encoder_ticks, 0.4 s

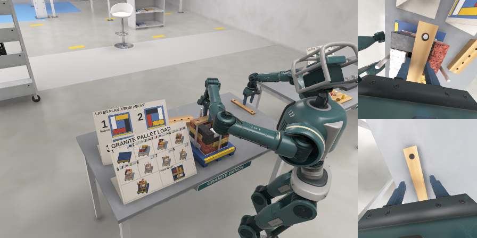R joints 93 68 -120 59 -74 67 -166, 456 -590 65, 2 -1 -100, 45 90 0, 62. L joints 96 14 -87 73 -85 96 122, 523 40 245, 0 0 -100, 89 -45 0, 35. Torso joints 408. Base. Camera 91 1178 1034, 39 -73 -56, -86 -50 5
3111,2820,682,2719,1202,2809,161,62,3145,2210,1062,2879,1075,3144,3439,35,408,0,0,2048

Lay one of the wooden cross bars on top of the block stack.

3111,2820,682,2719,1202,2809,161,62,3134,2213,1056,2884,1068,3133,3441,0,408,0,0,2048
